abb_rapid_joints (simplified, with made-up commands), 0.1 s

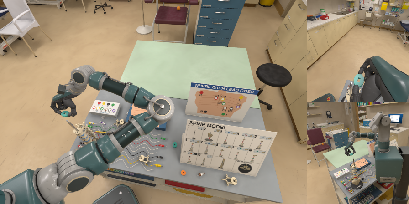R joints -16 92 35 126 132 -67 2, 341 -180 398, -33 37 -86, 73 69 2, 19, tips 17 23 107, 17 69 108, 6 45 64, -10 43 57, -21 41 52. Torso joints 760. Base. Camera -174 -336 969, 50 -29 -82, -55 -83 -5
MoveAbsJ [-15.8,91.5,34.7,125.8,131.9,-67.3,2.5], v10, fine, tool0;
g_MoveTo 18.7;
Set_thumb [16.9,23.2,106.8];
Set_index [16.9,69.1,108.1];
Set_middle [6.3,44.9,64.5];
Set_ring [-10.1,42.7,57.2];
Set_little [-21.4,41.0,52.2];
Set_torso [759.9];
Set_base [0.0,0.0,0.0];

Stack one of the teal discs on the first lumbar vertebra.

MoveAbsJ [-14.6,88.1,35.5,129.4,129.3,-68.5,6.6], v150, fine, tool0;
g_MoveTo 3.4;
Set_thumb [17.2,25.3,105.8];
Set_index [18.0,64.7,106.9];
Set_middle [6.4,44.9,64.6];
Set_ring [-10.2,42.8,57.1];
Set_little [-21.0,41.0,52.3];
Set_base [0.1,0.1,0.0];
